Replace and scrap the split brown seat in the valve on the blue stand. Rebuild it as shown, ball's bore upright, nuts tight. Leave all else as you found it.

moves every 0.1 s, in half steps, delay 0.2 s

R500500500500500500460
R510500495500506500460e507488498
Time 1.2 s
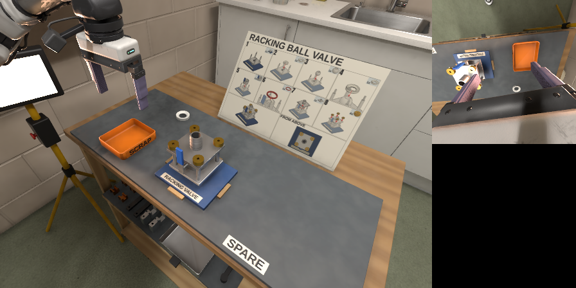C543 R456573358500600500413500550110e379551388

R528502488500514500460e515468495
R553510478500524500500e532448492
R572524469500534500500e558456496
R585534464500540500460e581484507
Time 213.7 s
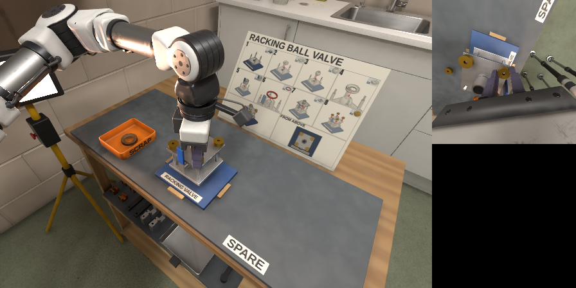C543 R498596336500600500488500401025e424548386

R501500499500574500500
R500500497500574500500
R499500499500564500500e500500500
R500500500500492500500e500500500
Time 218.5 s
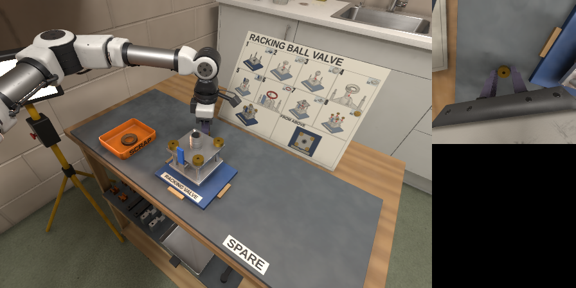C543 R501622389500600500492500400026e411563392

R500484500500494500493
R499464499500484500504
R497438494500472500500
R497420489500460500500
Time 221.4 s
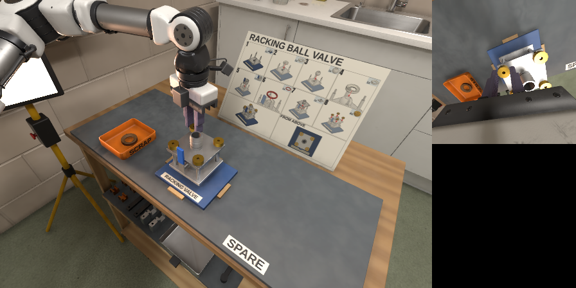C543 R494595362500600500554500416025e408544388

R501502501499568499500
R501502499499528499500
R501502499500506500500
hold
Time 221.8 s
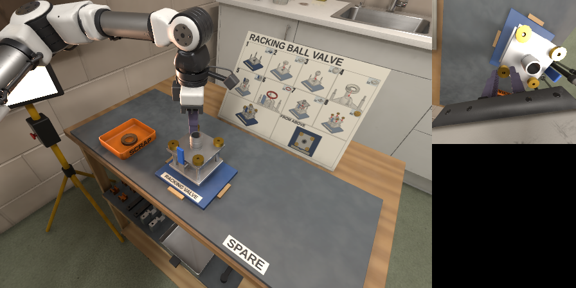C543 R494595362500600500497500400025e409548389

R500500500
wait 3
R500500500500500500515
hold
R501500499
R517502494
R535502492
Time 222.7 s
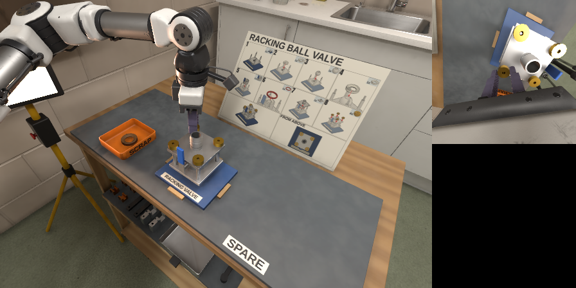C543 R494595362500600500496500400025e409548389

R533502500500500500487
R512502514
R472500515
R438500508
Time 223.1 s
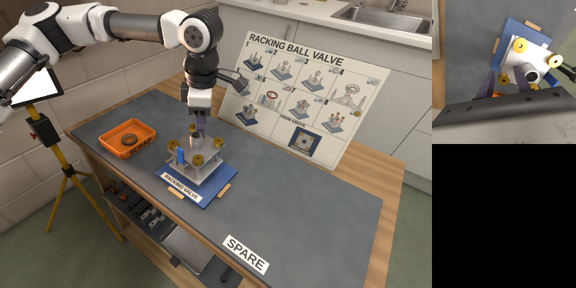C543 R499595361500600500496500400040e414548388

R443500494
R474500490
R522500488
R562500492
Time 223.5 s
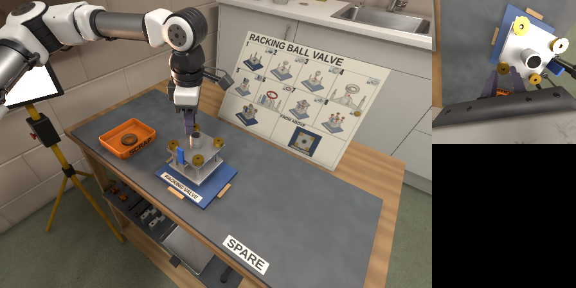C543 R491595363500600500496500400027e405548389

R561500499
R529500507
R476500514
R437500509
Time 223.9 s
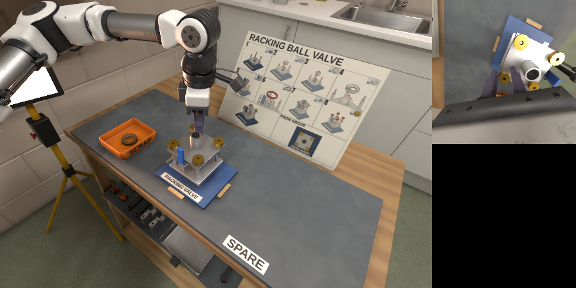C543 R500595362499600500496500400027e414548388

R442500498
R473500491
R524500486
R563500491
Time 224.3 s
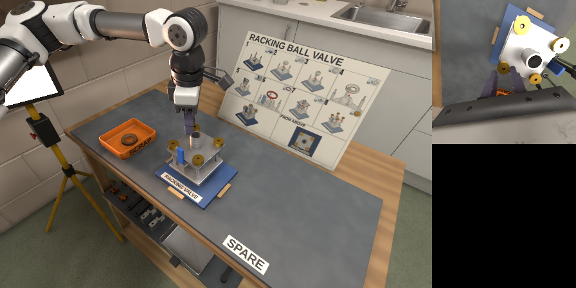C543 R490595362500600500496500400027e404548389

R559500501
R527502509
R476500514
R438500511
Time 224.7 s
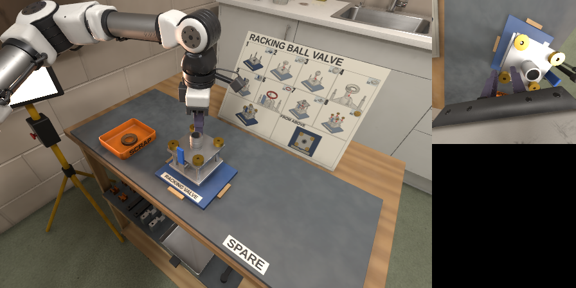C543 R499595362499600500496500400027e413547388

R442498498
R473500491
R524500486
R563502491e566504493
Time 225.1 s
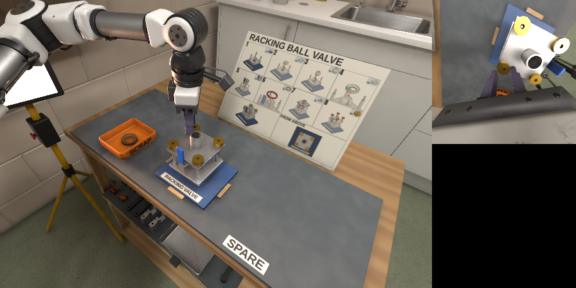C543 R490595362500600500496500400027e404548389

R559500501
R527500509
R476500514
R437500509
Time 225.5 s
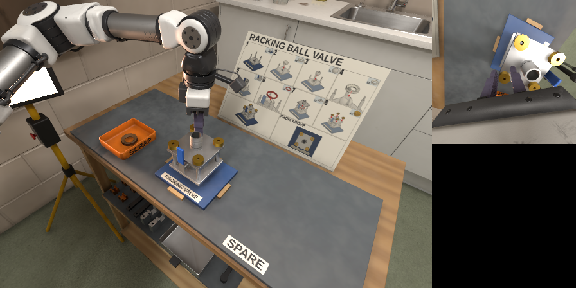C543 R500596362499600501496501400027e414548388

R442500498
R471500490
R524500486
R563500491
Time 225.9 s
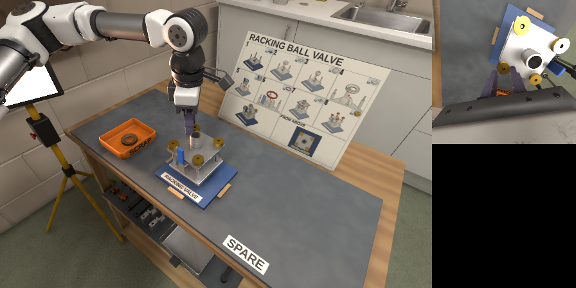C543 R490596362500600500496500400027e404548389

R559500492
R529500492
hold
R500500500
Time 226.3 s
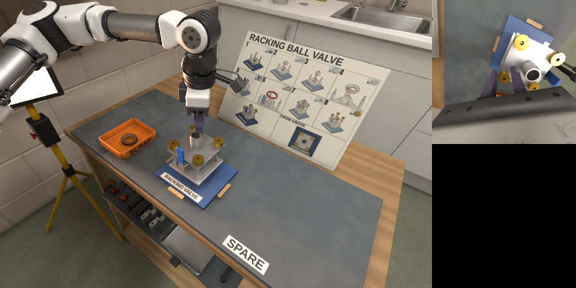C543 R499596361499600501496500400027e413548388

hold
R500500508
R498500517
R471500517
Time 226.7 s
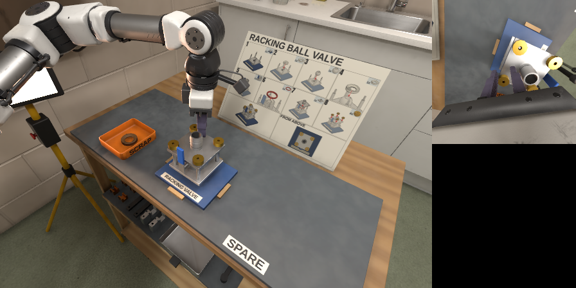C543 R500596361500600500496500400027e414548388

R438500508
R441500499
R471500490
R525500485
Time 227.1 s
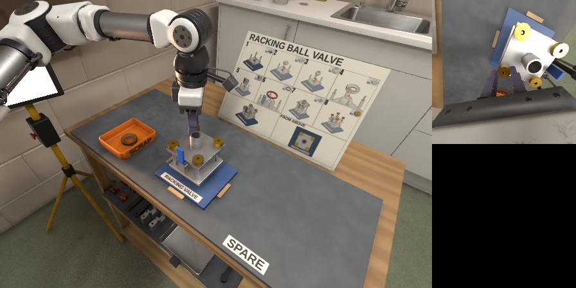C543 R492596363500600500496500400027e408548389

R563502491
R559502501
R527500509
R476500514
